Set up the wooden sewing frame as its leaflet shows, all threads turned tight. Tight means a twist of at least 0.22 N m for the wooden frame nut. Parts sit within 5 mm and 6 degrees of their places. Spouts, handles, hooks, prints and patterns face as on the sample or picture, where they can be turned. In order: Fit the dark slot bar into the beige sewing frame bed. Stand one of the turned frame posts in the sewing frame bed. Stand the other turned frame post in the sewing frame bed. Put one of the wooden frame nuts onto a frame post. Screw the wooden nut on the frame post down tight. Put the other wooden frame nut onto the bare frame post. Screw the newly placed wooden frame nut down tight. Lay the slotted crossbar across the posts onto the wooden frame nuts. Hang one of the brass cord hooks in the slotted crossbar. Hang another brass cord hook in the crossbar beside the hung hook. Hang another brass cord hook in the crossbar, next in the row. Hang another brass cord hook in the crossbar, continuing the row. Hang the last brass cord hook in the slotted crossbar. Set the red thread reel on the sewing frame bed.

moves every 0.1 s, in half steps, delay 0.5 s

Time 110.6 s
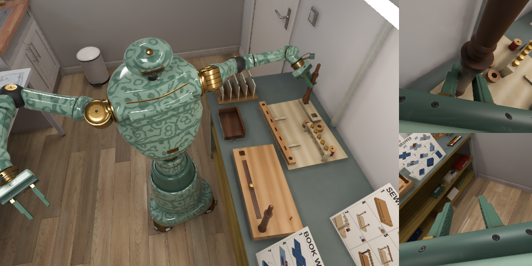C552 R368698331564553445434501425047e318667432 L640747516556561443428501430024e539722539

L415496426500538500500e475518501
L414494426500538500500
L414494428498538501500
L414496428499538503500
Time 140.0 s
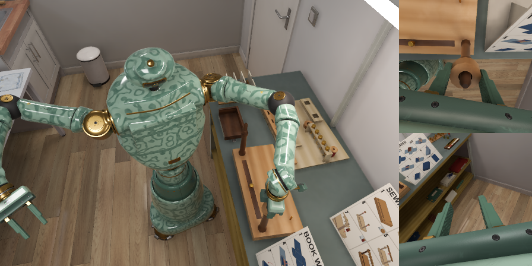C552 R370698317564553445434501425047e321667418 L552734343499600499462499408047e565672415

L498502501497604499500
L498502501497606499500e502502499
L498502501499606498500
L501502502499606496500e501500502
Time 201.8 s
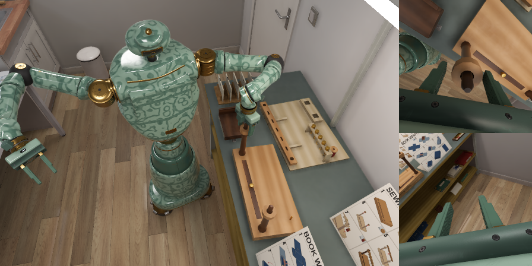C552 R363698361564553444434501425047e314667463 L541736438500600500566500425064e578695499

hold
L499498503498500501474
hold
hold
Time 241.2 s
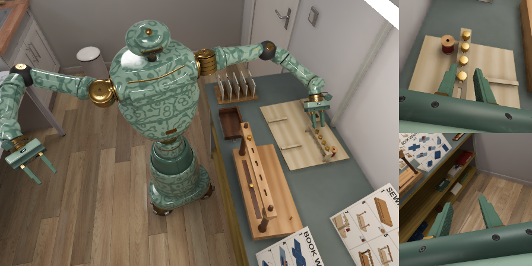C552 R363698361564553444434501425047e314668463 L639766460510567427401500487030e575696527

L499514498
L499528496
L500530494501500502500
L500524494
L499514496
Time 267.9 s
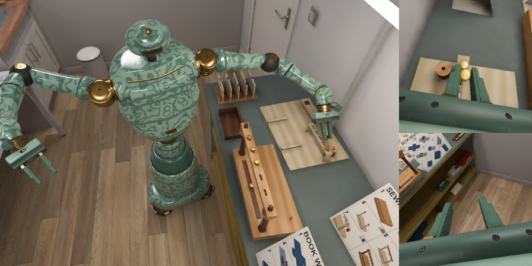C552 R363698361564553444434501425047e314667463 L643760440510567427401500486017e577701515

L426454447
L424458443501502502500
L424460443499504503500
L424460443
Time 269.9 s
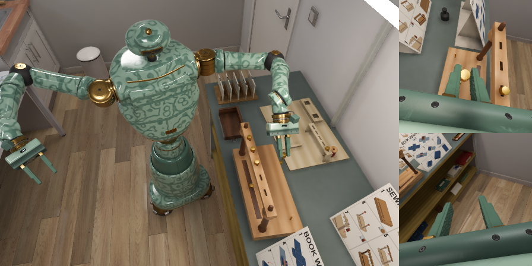C552 R363698361564553444434501425047e314667463 L567716385506567426400500492017e577690496

L476510483
L492510495
hold
hold
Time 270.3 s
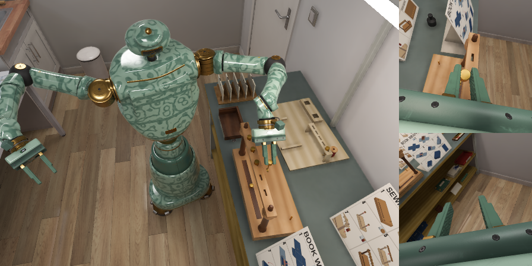C552 R363698361564553444434501425047e314668463 L550710373505567426400500494017e574686481

L501506502502502499500
L501514502502504499500
L503516501
L501514502
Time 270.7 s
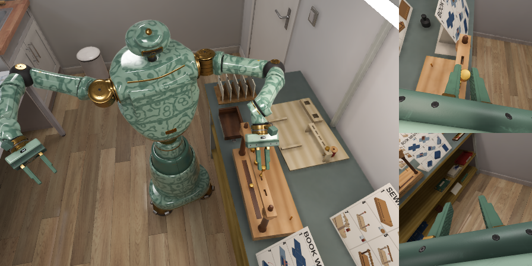C552 R363698361564553444434501425047e314668463 L549712372504567426400500494017e573687479

L499512503
L500510500
L500506500
hold
hold
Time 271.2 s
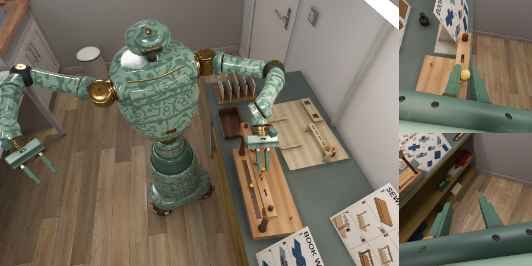C552 R363698361564553444434501425047e314668463 L549715372503568426400500496017e573688479

hold
L501514502
L501528502
L501538502500502500500
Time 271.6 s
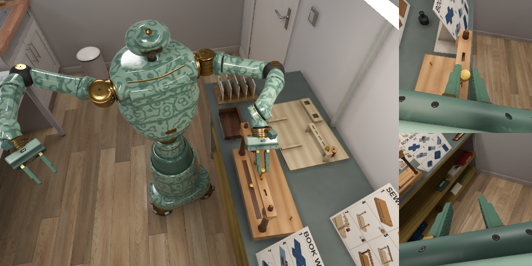C552 R363698361564553444434501425047e314668463 L549717372503568426400500496017e573689479

L500540500
L501534502
L501524502500500500513
L501512502
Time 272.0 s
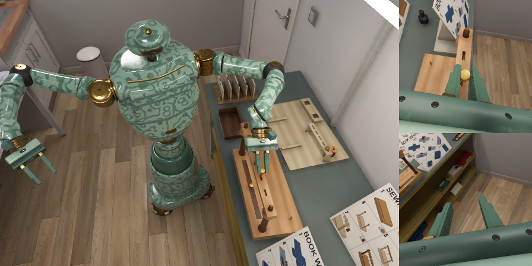C552 R363698361564553444434501425047e314668463 L549720372503568426400500496017e573690479

hold
hold
hold
hold
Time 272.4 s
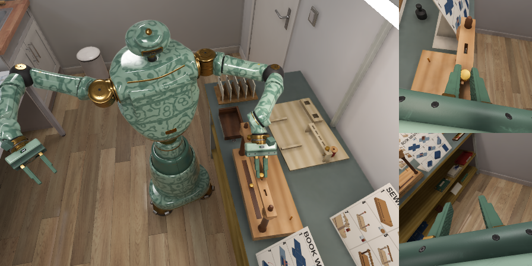C552 R363698361564553444434501425047e314668463 L549728372503568426400500497030e574694480

L499484503
L498468507
L499452509
L500446506e501470502
L501454502
L500468500
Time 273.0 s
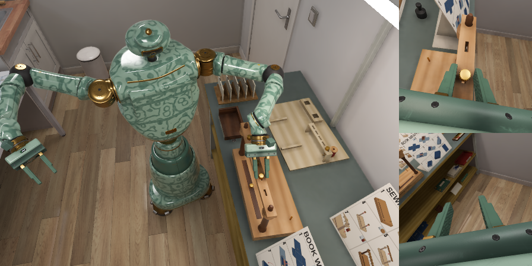C552 R363698361564553444434501425047e314668463 L549727372503568426400500497030e574694480

L498482501
L498494501
L500498500
hold
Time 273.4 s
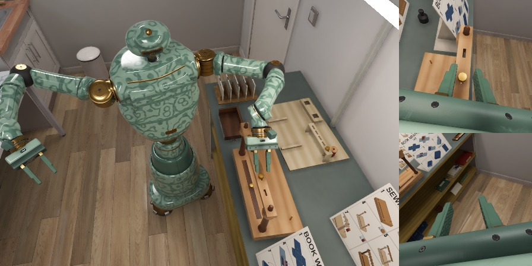C552 R363698361564553444434501425047e314669463 L549717373503568426400500497030e574689481

hold
B503499500
B509498500
B514496501
B519495501
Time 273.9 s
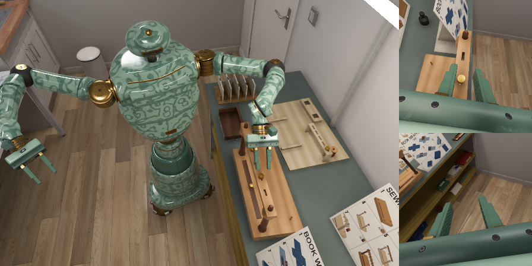C552 R363698361564553444434501425047e314669463 L549714373503568426400500497030e574688480

B523494501
B526493501
B527492502
B528493502
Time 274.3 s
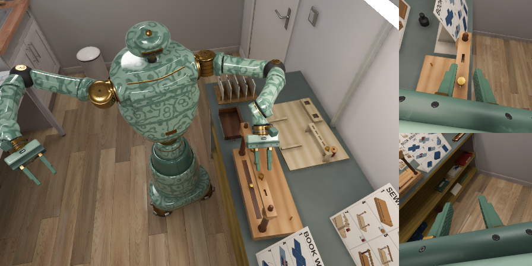C552 R364698358564553444434501425047e314669460 L549714370503568426400500497030e574688477

B527493502
B525493501
B521494501
B516496501
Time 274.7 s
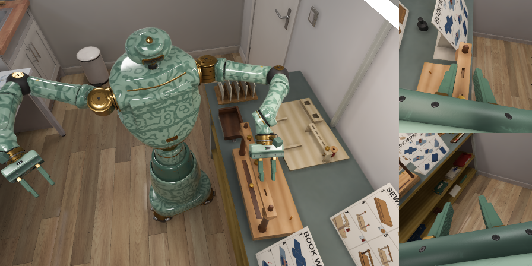C552 R366698344564553445434501425047e316669448 L552714357503568426400500496030e576688466

B511497501
hold
hold
hold
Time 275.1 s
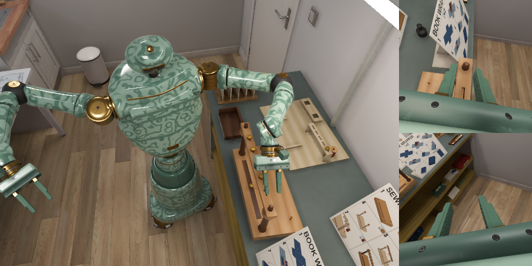C552 R368698334564553445434501425047e318669436 L554714348503568427400500496030e577688455

hold
hold
L513496510500494500500
L528492528503488501500
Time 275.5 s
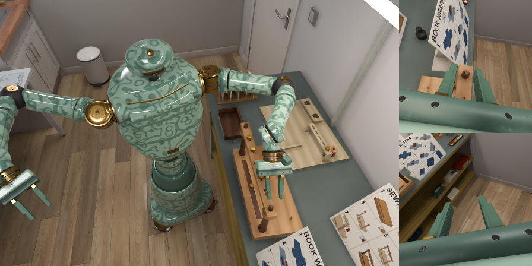C552 R369698331564553445434501424047e318669433 L554714345503568427400500496030e578688453

L546504547503482501500
L562520560503476501500
L571530567503474503500
L574536570503474503500
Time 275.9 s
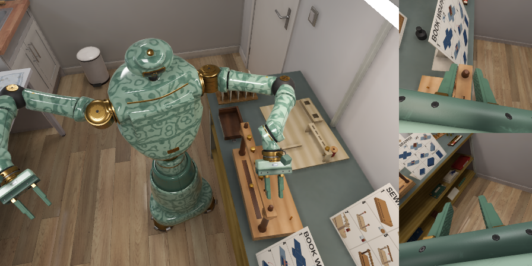C552 R369698331564553445434501425047e318669433 L555714346505568427400500494030e578687454

L573538572503474503500
L571540573505474502500
L572540571505474502500
L572542571503474503500
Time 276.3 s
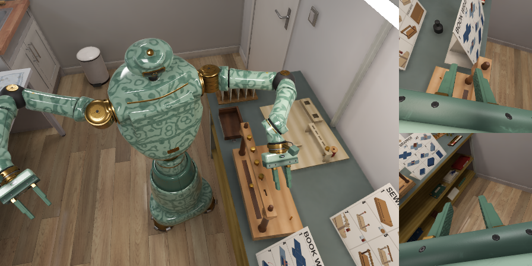C552 R369698331564553445434501424047e318669433 L568717358516569430403499477030e581689465

L573540572503476503500
L573540572505476502500
L573542572505474502500
L572542571503474501500
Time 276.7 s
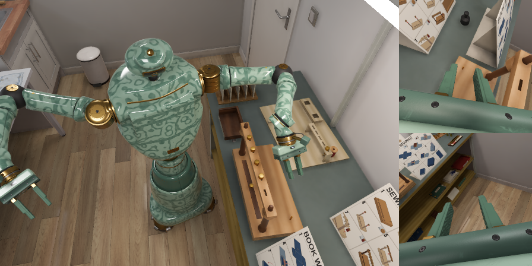C552 R369698331564553445434501424047e318669433 L584726374528572436409498459030e582692480

L571540571503474501500
L571540573505474502500
L571540573505476502500
L571540573503476503500
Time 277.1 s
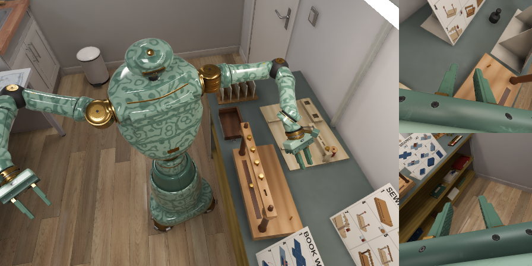C552 R369698331564553445434501424047e318669433 L603737392539574446420498440030e580694493

L571542573503474501500
L571542571503474501500
L568544570503474503500
L568546570503474503500
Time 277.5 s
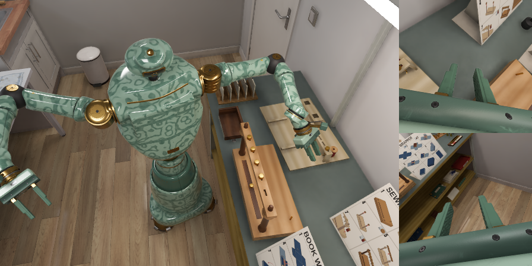C552 R369698331564553445434501425047e318669433 L617745406546576455431498427030e578694501

L562546562504476500500
L553546553503480501500
L535538534503486501500
L519528516502490499500
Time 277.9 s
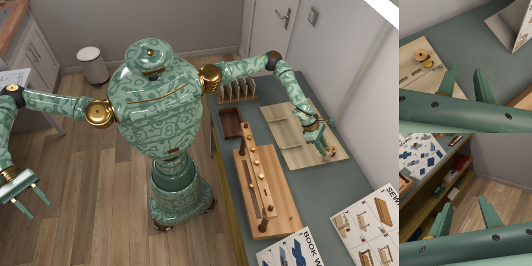C552 R369698331564553445434501425047e318669433 L633754422552578466447499415030e577694505

L507516506
hold
hold
hold
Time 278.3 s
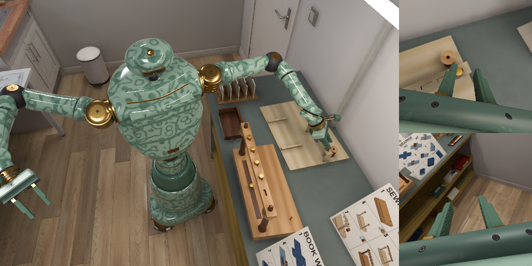C552 R369698331564553445434501425047e318669433 L644764433556579476460500408030e577695503

hold
hold
L503512497
L505526496
L503530497
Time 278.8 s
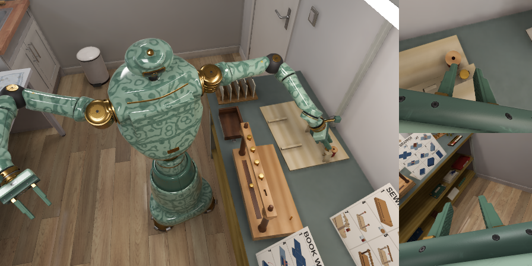C552 R369698331564553445434501425047e318669433 L645767434557579478462501407030e578696503

L504524499
L500512500
hold
L501500502
L501500502500500500479
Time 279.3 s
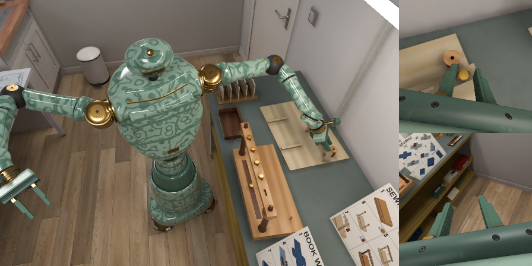C552 R369698331564553445434501425047e318669433 L646772433557579478462501407030e578697500

hold
hold
hold
hold
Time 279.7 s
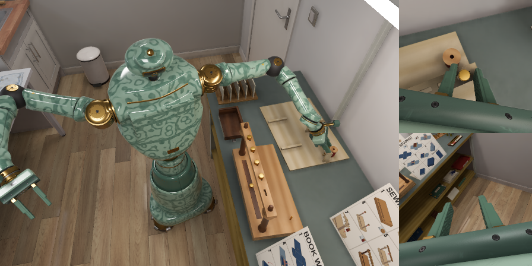C552 R369698331564553445434501425047e318669433 L646773433557579478462501407027e579697499

hold
L501486497500502500500
L501476497500506500500
L499480498500518500500
L499486498500528500500
L499492498500534500500
